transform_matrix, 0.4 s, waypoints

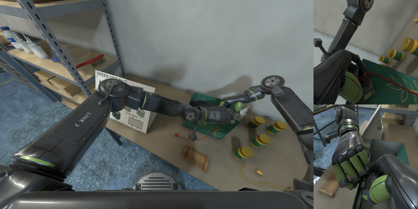R 384 -337 973, -51 27 -82, 47 88 0, 11, tips 11 29 123, 15 67 125, 6 43 73, -9 40 65, -21 40 58. L 373 -333 962, 34 -63 -69, 37 77 -52, 2, tips 21 -34 105, 20 -58 107, 6 -45 63, -10 -43 56, -22 -42 51. Base. Head 0 50. Camera 100 -4 1412, 64 0 -77, 0 -100 0
right matrix: -0.722 0.472 -0.506 0.384 0.389 0.882 0.267 -0.337 0.572 -0.004 -0.820 0.973; gripper: 0.011; thumb: 0.011 0.029 0.123; index: 0.015 0.067 0.125; middle: 0.006 0.043 0.073; ring: -0.009 0.040 0.065; little: -0.021 0.040 0.058
left matrix: -0.863 0.369 0.344 0.373 0.076 0.770 -0.634 -0.333 -0.499 -0.521 -0.693 0.962; gripper: 0.002; thumb: 0.021 -0.034 0.105; index: 0.020 -0.058 0.107; middle: 0.006 -0.045 0.063; ring: -0.010 -0.043 0.056; little: -0.022 -0.042 0.051
base: 0.000 0.000 0.000
head: -0.001 0.871

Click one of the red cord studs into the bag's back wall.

right matrix: -0.720 0.464 -0.516 0.380 0.379 0.886 0.268 -0.334 0.581 -0.002 -0.814 0.971; gripper: 0.013; thumb: 0.015 0.027 0.124; index: 0.015 0.066 0.125; ring: -0.009 0.041 0.064
left matrix: -0.884 0.387 0.262 0.380 0.142 0.757 -0.637 -0.336 -0.445 -0.526 -0.724 0.964; gripper: 0.000; thumb: 0.019 -0.042 0.102; index: 0.021 -0.048 0.103
head: 0.000 0.871
